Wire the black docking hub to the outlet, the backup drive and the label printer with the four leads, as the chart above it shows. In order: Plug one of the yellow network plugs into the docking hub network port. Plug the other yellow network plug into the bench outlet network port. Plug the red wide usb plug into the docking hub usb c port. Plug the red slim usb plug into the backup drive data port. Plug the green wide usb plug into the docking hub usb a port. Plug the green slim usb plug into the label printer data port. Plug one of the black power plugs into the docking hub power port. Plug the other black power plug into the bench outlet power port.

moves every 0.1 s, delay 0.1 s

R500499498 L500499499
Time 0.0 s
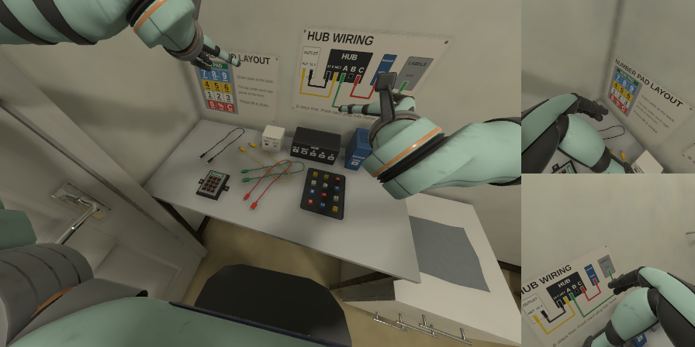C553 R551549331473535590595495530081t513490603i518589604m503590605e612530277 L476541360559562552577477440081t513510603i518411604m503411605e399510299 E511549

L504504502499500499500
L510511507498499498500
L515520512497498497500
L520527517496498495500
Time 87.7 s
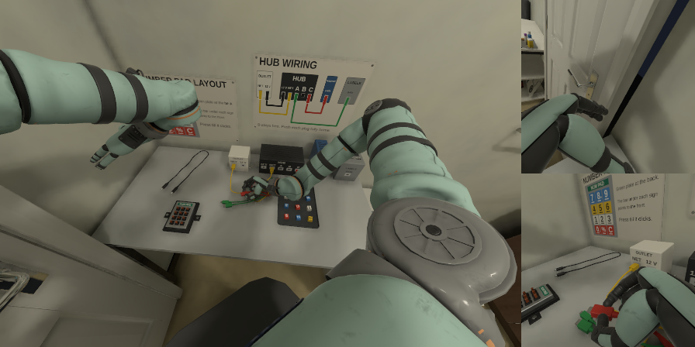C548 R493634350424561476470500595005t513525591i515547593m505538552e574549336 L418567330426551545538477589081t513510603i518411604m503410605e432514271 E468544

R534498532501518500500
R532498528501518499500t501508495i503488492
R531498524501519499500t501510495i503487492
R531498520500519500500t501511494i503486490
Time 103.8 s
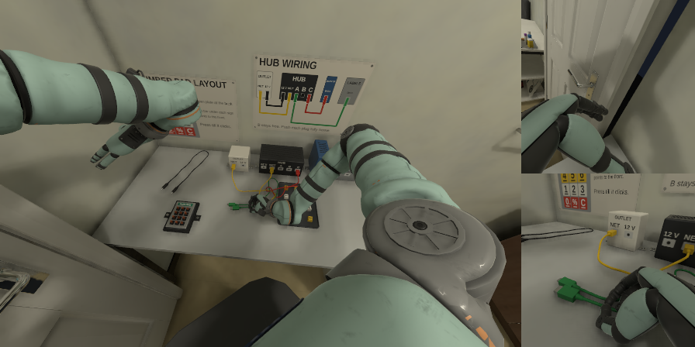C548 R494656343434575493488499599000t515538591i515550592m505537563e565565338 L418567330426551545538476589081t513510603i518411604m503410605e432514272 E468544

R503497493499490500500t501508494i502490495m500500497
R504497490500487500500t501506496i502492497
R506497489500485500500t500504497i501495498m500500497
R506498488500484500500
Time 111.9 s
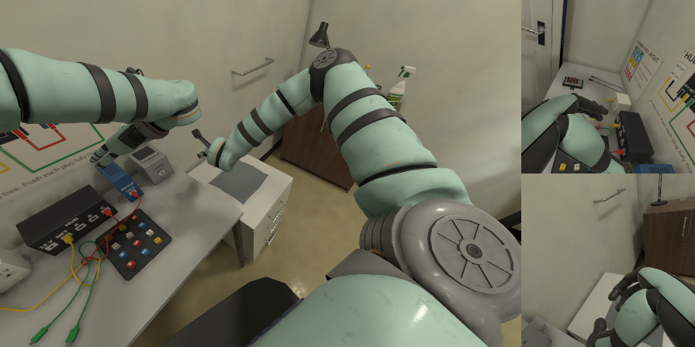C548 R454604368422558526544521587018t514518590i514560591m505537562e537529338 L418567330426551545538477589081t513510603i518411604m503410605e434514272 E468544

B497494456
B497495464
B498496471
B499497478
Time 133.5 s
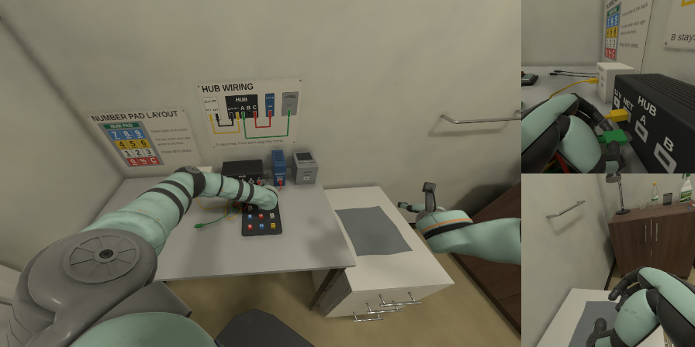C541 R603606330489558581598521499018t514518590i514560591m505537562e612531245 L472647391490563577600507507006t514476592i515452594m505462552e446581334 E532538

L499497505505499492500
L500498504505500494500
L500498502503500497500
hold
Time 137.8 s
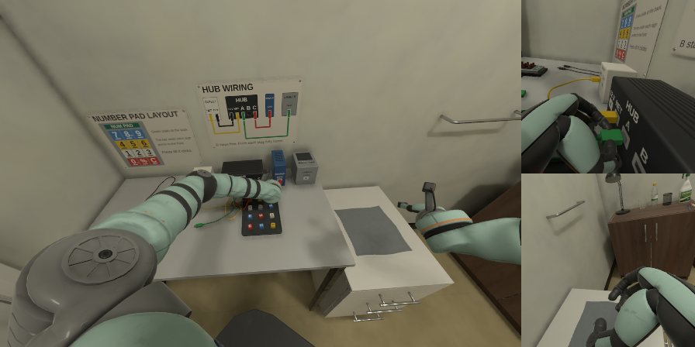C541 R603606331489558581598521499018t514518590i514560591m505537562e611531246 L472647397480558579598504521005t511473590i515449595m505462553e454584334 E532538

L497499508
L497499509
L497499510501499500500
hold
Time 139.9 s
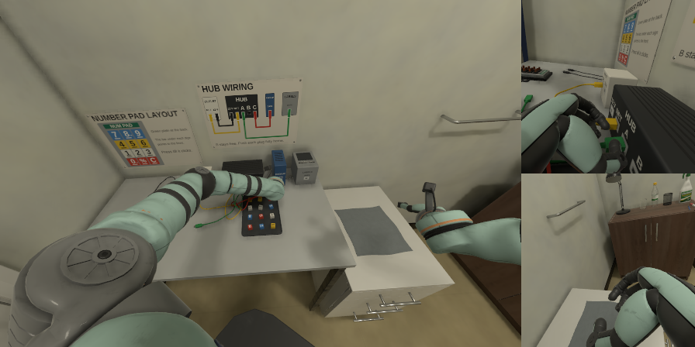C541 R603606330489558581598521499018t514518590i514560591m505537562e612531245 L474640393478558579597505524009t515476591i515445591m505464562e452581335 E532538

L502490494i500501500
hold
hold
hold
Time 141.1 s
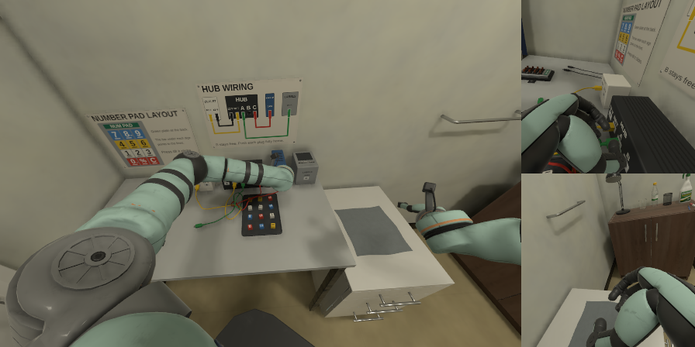C541 R603606330489558581598521499018t514518590i514560591m505537562e612531245 L488621389494559581598487517008t515476591i515446591m505464562e449569338 E532538

L532461490501505487500
L533463490500505486500
L535465489500506485500
L536467489500507485500
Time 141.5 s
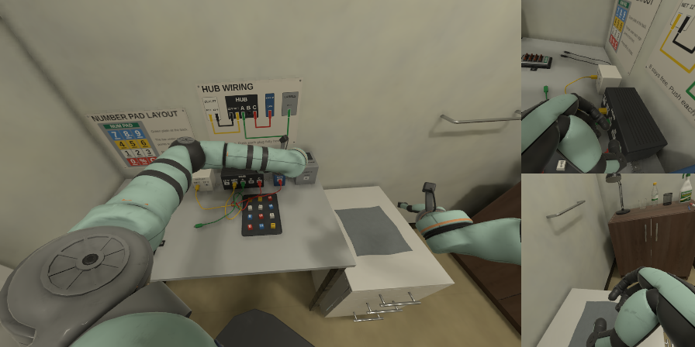C541 R603606330489558581598521499018t514518590i514560591m505537562e612531245 L503605384513557581594466508008t515476591i515446591m505464562e451561340 E532538

L538469489499507485500
L539473488499507484500
L538477488499507483500
L537482489499507484500
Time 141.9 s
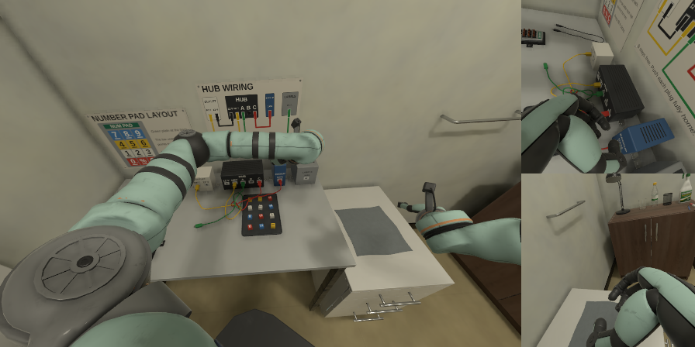C541 R603606330489558581598521499018t514518590i514560591m505537562e612531245 L521594380535553577583444500008t515476591i515446591m505464562e455558340 E532538

L535486489499507485500
L530490490498507487500
L525493492498506489500
L516496495499504493500
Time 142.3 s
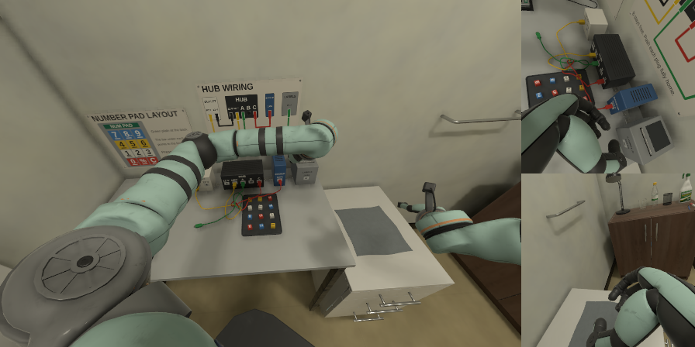C541 R603606330489558581598521499018t514518590i514560591m505537562e612531245 L536589376552546572570429494008t515476591i515446591m505464562e460560340 E532538

L506498497
hold
hold
hold
hold
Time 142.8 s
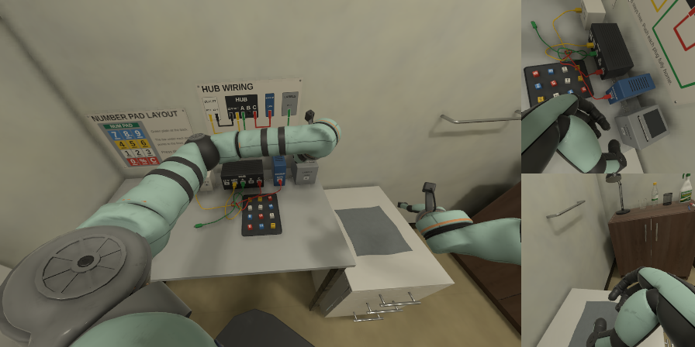C541 R603606330489558581598521499018t514518590i514560591m505537562e612531245 L538589375554545571569427493008t515476591i515446591m505464562e460560340 E532538

hold
L499499499
hold
hold
L499498499
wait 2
B501503507
B503507519
B506512531
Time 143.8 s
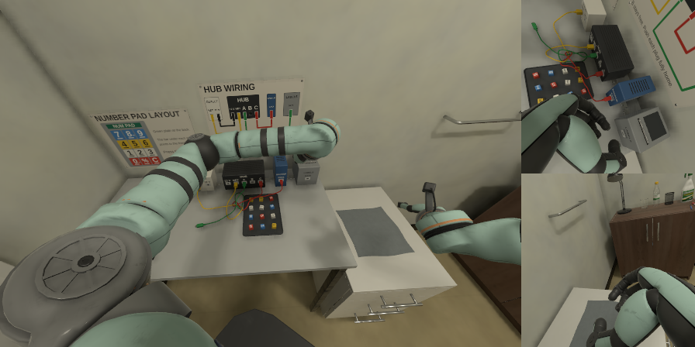C541 R603606331489557581598521499018t514518590i514560591m505537562e611531246 L537589376554545571569428493008t515476591i515446591m505464562e459561341 E532538

L496500502500500499500 B508516543
B509520554
B510524563
B510527568
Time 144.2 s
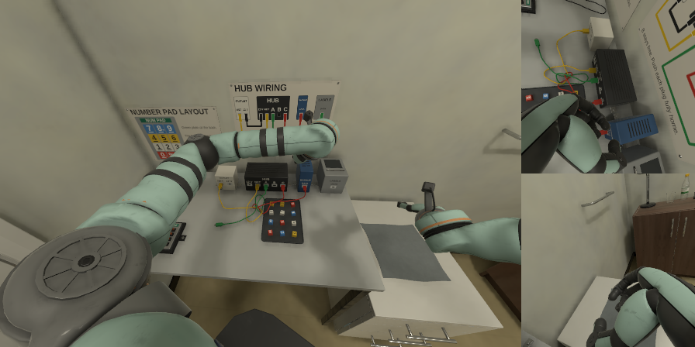C541 R603606330489558581598521499018t514518590i514560591m505537562e611531245 L537589376555545571568427493008t515476591i515446591m505464562e459561340 E532538

B511528572
B511528573
L499498499 B511527572
B511526568
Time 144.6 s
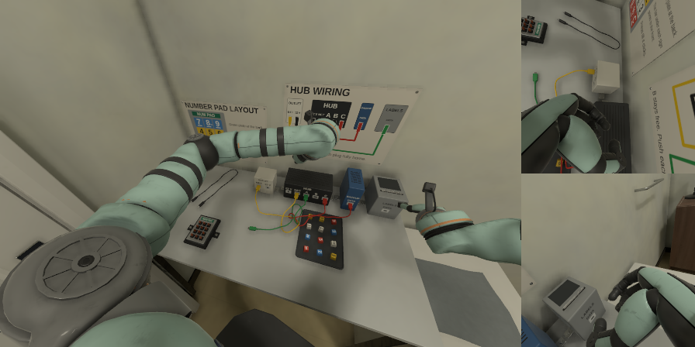C541 R603606330489558581598521499018t514518590i514560591m505537562e612531245 L538589375555545571568427493008t515476591i515446591m505464562e460561339 E532538

B510524562
B509521554
B507516542
B505511530
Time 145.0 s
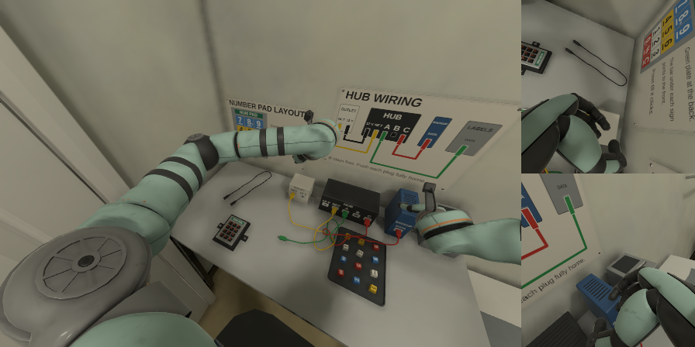C542 R603606330489558581598520498018t514518590i514560591m505537562e612531244 L538589375555545571568427493008t515476591i515446591m505464562e460560339 E532538

B503506518
hold
hold
hold
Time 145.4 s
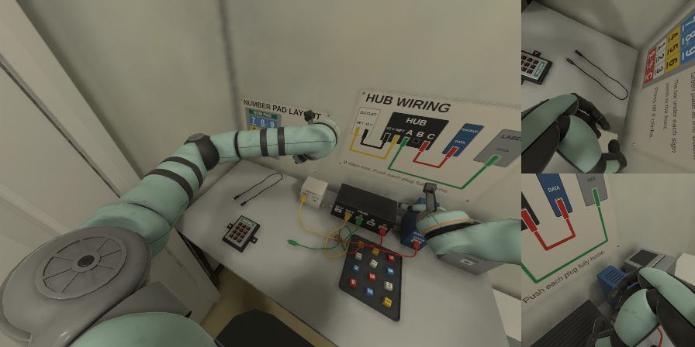C541 R603606330489558581598521499018t514518590i514560591m505537562e612531245 L538589375555545571568427493008t515476591i515446591m505464562e460561340 E532538

hold
hold
hold
hold
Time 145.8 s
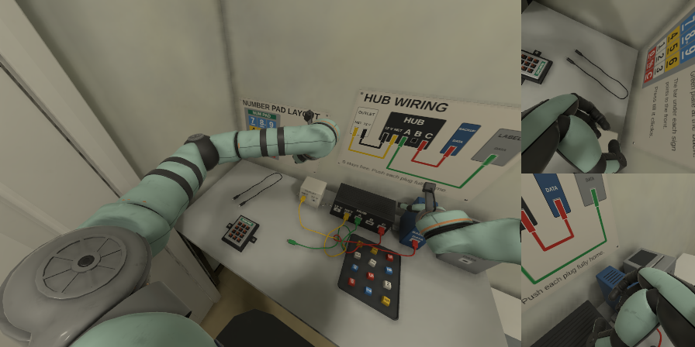C541 R603606330489558581598521499018t514518590i514560591m505537562e612531245 L538589375555545571568427493008t515476591i515446591m505464562e460561340 E532538

hold
E499500
E487502
E460507
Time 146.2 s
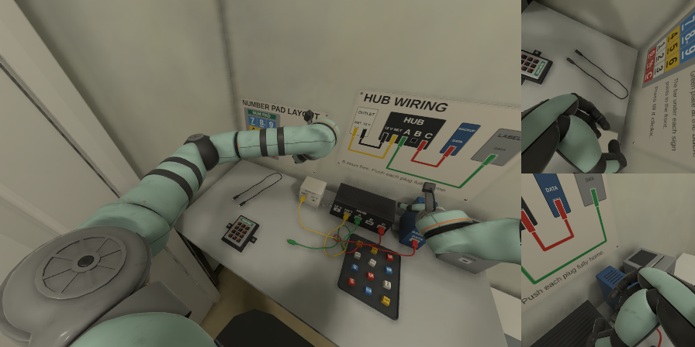C542 R602606332488558581598521500018t514518590i514560591m505537562e611531247 L536589376554545572568427494008t515476591i515446591m505464562e458561339 E531538

E427514
E396520
E377523
E371524
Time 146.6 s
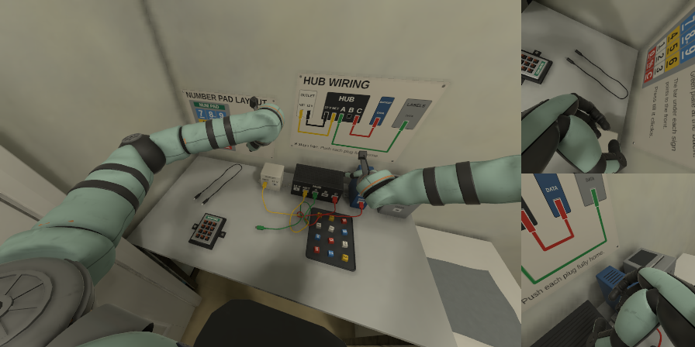C546 R555604364458558570591521537018t514518590i514560591m505537562e597529289 L477588380522545587565427521008t515476591i515446591m505464562e420559316 E509542

E382522
E407518
E442511
hold
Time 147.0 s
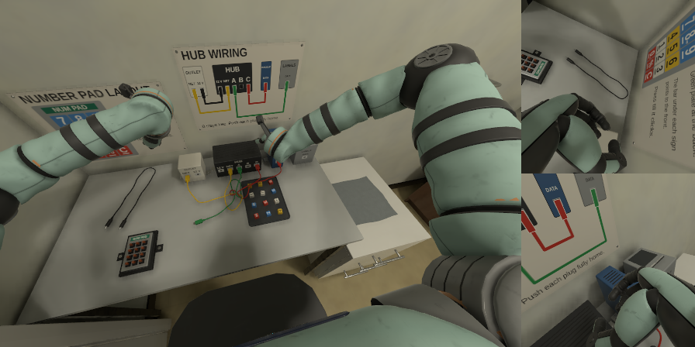C551 R493602376432558545566521572018t514518590i514560591m505537562e562528326 L415586357483545588550427547008t515476591i515446591m505464562e391558275 E483547

hold
hold
hold
hold
hold
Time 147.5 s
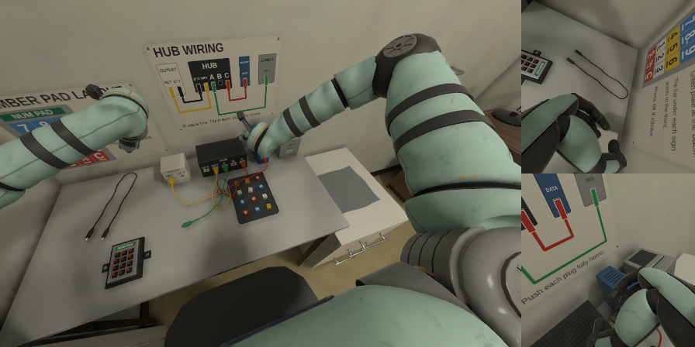C551 R487602375430558543563521575018t514518590i514560591m505537562e558528328 L411586354480545587548427548008t515476591i515446591m505464562e389557271 E481548

R498502493500496499500t500502500i500498500
R494507486500492499500
R490510480501488499500
R487512476501485498500t500503499i500498499
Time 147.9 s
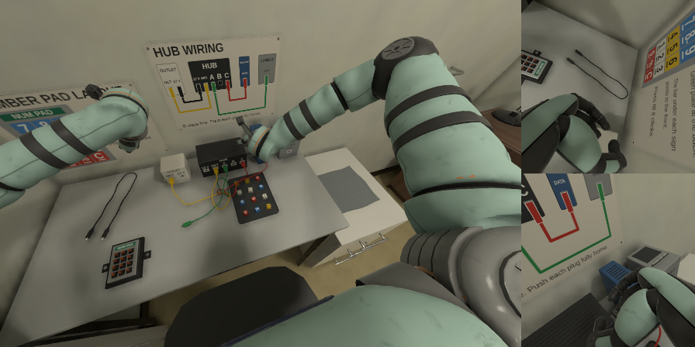C551 R484606370427559535555519582015t514520590i514559591m505537562e559530329 L411586354480545587548427548008t515476591i515446591m505464562e389557271 E481548

R483515473501483498500t500501500i500500501
R480517471501482498500t500499500
R478517470502481498500i500501501
R477518470502481499500
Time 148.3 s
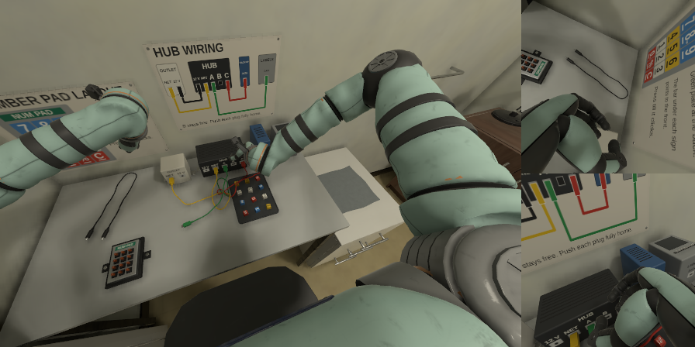C551 R475614357422561516531516594015t514520590i514559592m505537562e555535330 L411586354480545587548427548008t515476591i515446591m505464562e389557271 E481548

R476518470502482500500
R475519470503481500500
R475520469503481500500
R475520469503481500500
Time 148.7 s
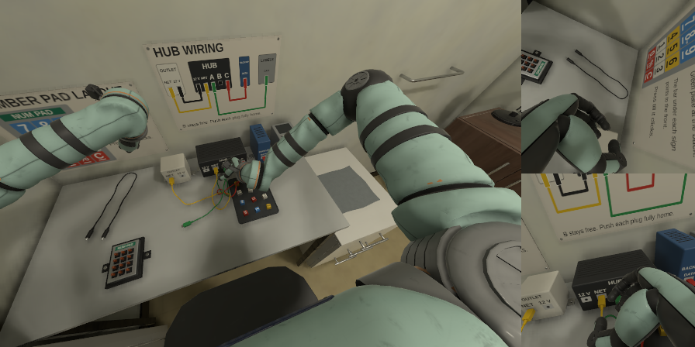C551 R464623343421561496504512599015t514520590i514559592m505537562e549543331 L411586354480545587548427548008t515476591i515446591m505464562e389557271 E481548

R475520470504482501500
R475522469503482502500
R477522469503482502500
R479521470504482502500
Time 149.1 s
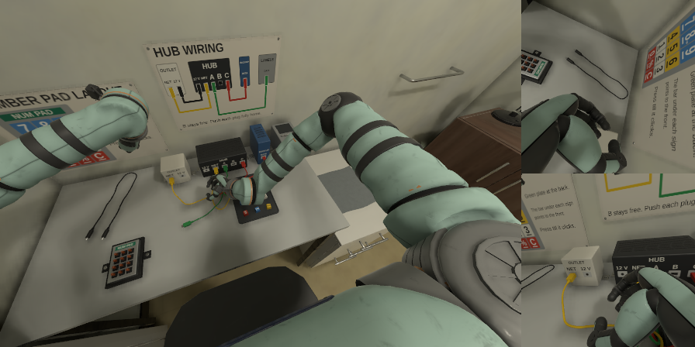C551 R453633330424561477476506597015t514520590i514559592m505537562e541554330 L411586354480545587548427548008t515476591i515446591m505464562e389557271 E481548

R482520473504484502500
R486519477503487502500
R491515482502490502500
R494510487501493501500
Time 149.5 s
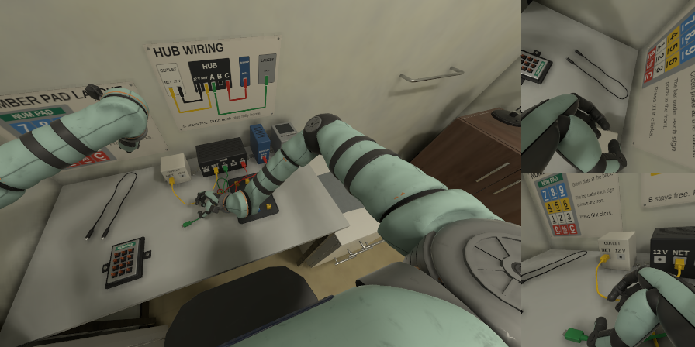C551 R447642319428560465456501590015t514520590i514559592m505537562e536564327 L411586354480545587548427548008t515476591i515446591m505464562e389557271 E481548

R497505493501496501500
hold
hold
hold
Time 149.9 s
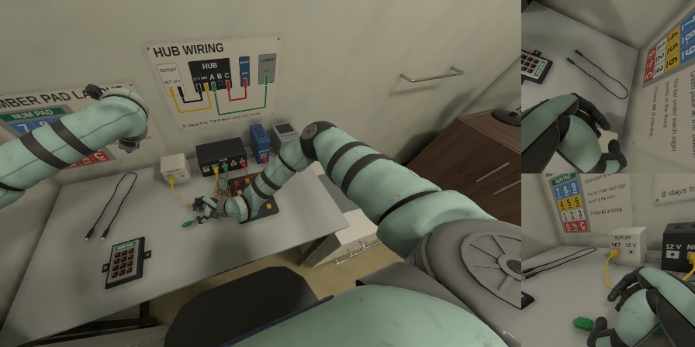C551 R446644317429560463453500588015t514520590i514559592m505537562e536566327 L411586354480545587548427548008t515476591i515446591m505464562e389557271 E481548

hold
R501498500
hold
R501498500
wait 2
R494505495500501500500
R486512490
R482516488
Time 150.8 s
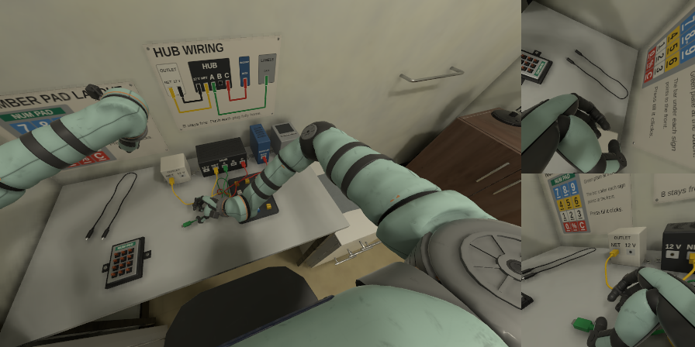C551 R444646316429560463454500589015t514520590i514559592m505537562e532569325 L411586354480545587548427548008t515476591i515446591m505464562e389557271 E481548

R483518489500501500500
R488516492
R495513495
R500507498
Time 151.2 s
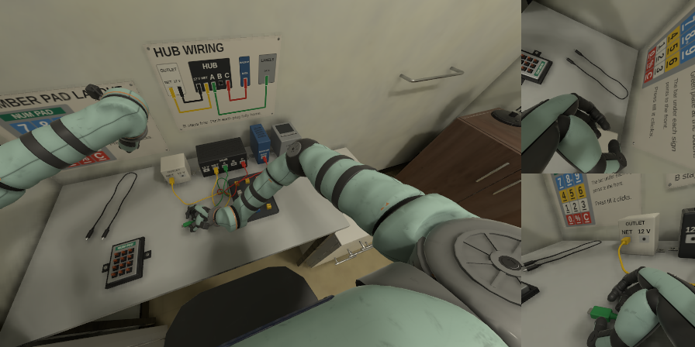C551 R437653313429560463454500589015t514520590i514559592m505537562e527576320 L411586354480545587548427548008t515476591i515446591m505464562e390557271 E481548

hold
hold
Rt500501501
Ri499500500
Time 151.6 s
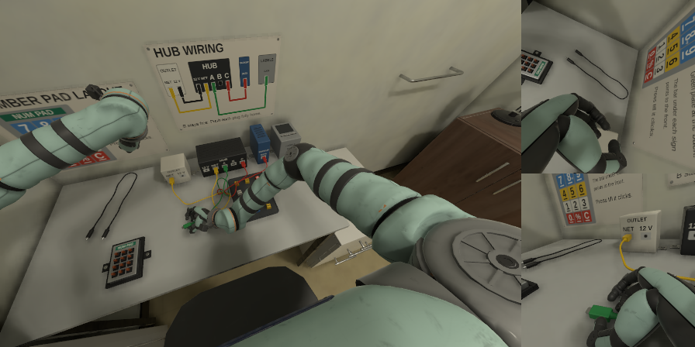C551 R437654313429560464454499589015t515520590i514559592m505537562e527576321 L411586354480545587548427548008t515476591i515446591m505464562e389558271 E481548

R501500499
R501499499t499500500
hold
hold
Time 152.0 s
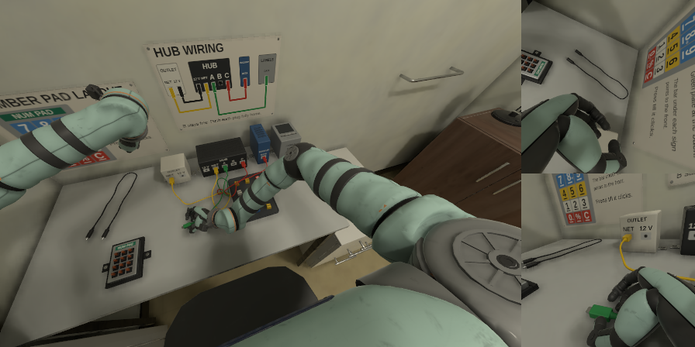C551 R437654312429560464454499589015t514520591i514559592m505537562e527576320 L411586354480545587548427548008t515476591i515446591m505464562e389558271 E481548

Rt499500500
hold
Rt499503500i500497500
Rt500505500i500495500
hold
Rt500499500i501495500
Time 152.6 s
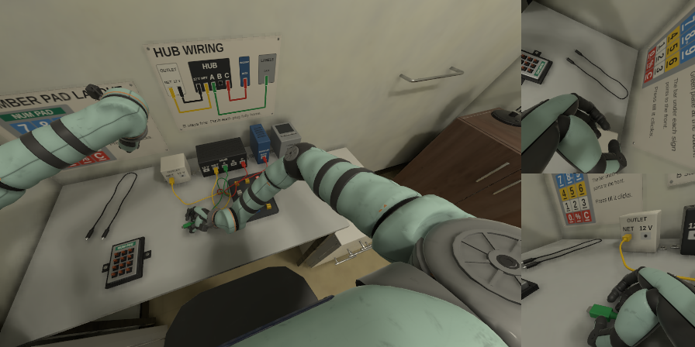C551 R437654312429560464454500589011t515523591i514556592m505537562e527576320 L411586354480545587548427548008t515476591i515446591m505464562e389557271 E481548

Ri501495500
Ri501495500
Ri500495500
Ri500495500
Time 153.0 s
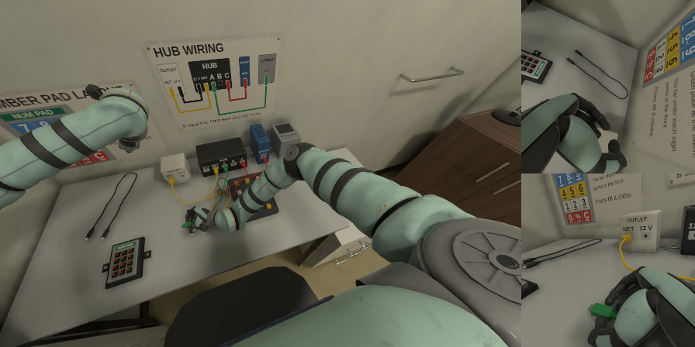C551 R437654313429560464454499589009t515521591i515550592m505537562e527576320 L411586354480545587548427548008t515476591i515446591m505464562e389558271 E481548

Ri500495500
Ri501495500
Rt500503499i501497498
Rt500509497i501494495m500500498
